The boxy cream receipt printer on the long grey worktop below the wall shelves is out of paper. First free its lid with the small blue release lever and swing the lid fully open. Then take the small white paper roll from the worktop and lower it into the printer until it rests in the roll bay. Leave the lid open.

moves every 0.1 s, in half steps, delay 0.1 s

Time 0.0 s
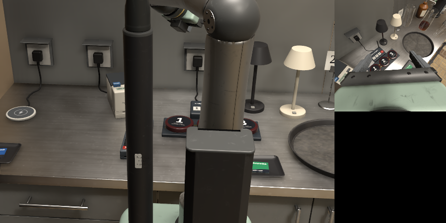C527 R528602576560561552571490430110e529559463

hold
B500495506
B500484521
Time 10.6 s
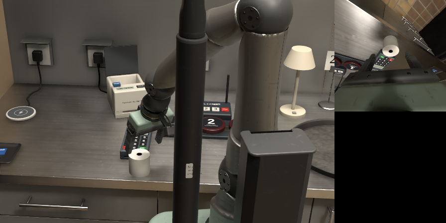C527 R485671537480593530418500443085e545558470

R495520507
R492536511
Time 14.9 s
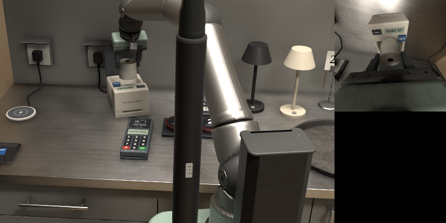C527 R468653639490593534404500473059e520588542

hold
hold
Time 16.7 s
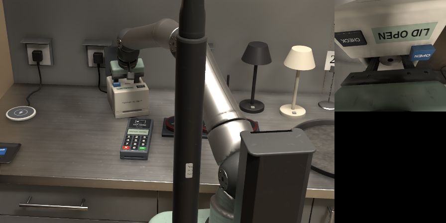C527 R465682649491593535404500473059e515604554

hold
R500502500500500500510
R500502500500500500504
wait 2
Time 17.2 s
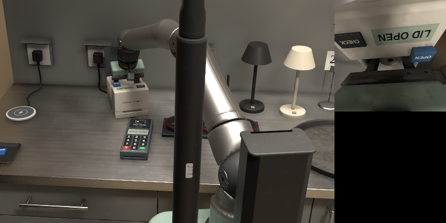C527 R465683649490593535404500473059e515604554

hold
hold
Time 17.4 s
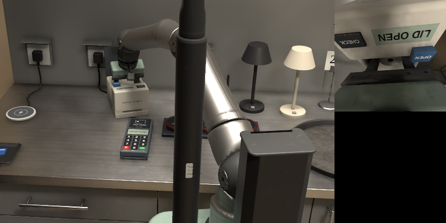C527 R465683649490593535404500473060e515604554

R500500500
hold
R500490500
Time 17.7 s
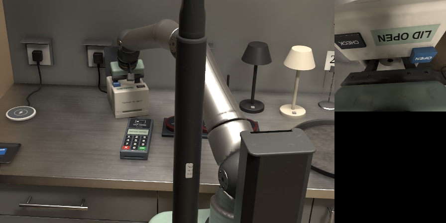C527 R465683649490593535404500473063e515604554

R500472500
R500454500
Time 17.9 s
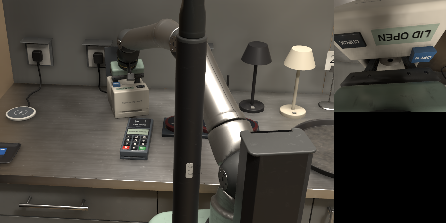C527 R465681649490593535404500473063e515603553

R501442498
R501428496
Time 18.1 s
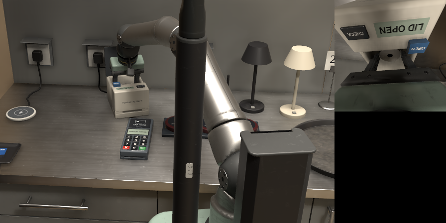C527 R465675649490593535404500473063e515601552

R503408492
R506404477502502501500
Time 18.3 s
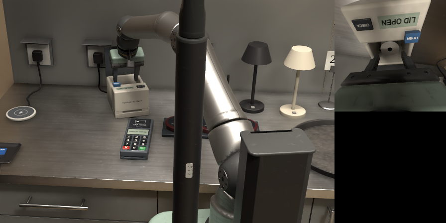C527 R465667648490593535404500473063e516598550

R512412455506502502500
R518422437509500501540
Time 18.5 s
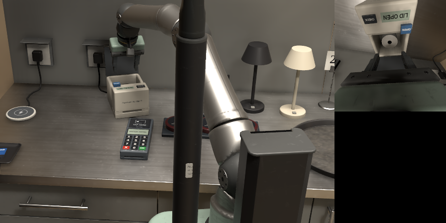C527 R466656645490593536404500474063e518590544

R522430427509500501540
R520444433508500503540
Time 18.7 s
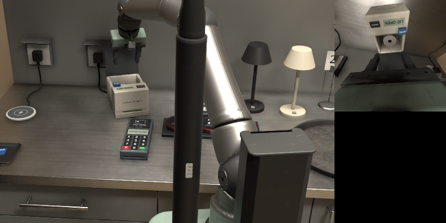C527 R467649639489592539404500473064e520585540

R515458447505500503514
R509474467
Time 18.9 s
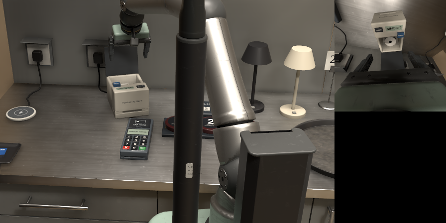C527 R470642630488590543404500474110e525575528

hold
hold
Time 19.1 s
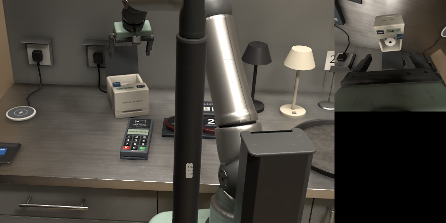C527 R471640628488589543404499474109e526574527

hold
hold
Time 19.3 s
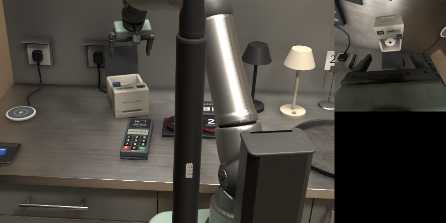C527 R471640627488590543404499474109e526574527

R500500500501500498500
hold
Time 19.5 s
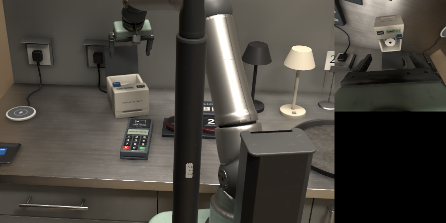C527 R471640627488590543404500474109e526574527

hold
R500500500
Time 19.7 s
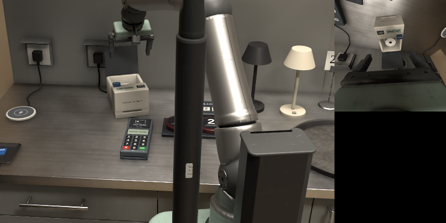C527 R471640627488590543404500474109e525574527

hold
hold
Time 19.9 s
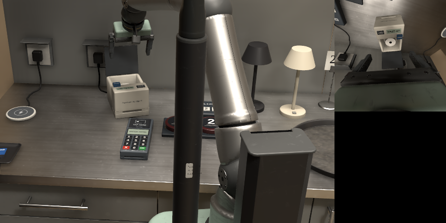C527 R471640627488590543404500474109e525574527

hold
hold
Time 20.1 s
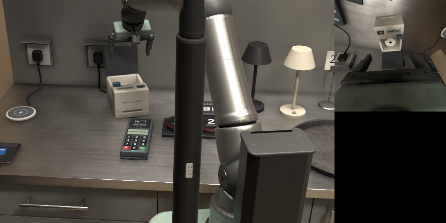C527 R471640627488590543404500474109e525574527

hold
hold
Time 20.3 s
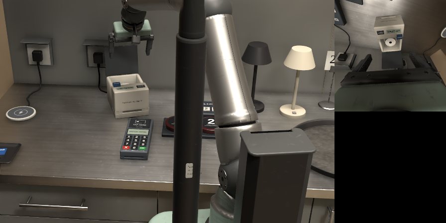C527 R471640627488590543404500474109e525574527

done
